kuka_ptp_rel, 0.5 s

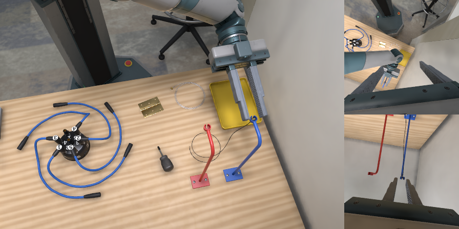R joints 94 -12 -133 76 -137 96 -44, 776 -5 1098, 82 -51 -26, 53 85 0, 30. L joints 139 24 -133 100 132 -70 51, 582 158 1312, 0 0 -100, 0 100 0, 128. Torso joints 863. Camera 835 -329 1645, -31 31 -90, 70 71 1

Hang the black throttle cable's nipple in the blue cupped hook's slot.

R: PTP_REL {A1 -5.28, A2 0.75, A3 1.30, A4 -3.59, A5 -4.94, A6 0.23, A7 -1.25}
L: PTP_REL {A1 -0.04, A2 -0.02, A3 -0.03, A4 0.08, A5 -0.05, A6 0.11, A7 0.07}
SET_torso({t1 0.9})
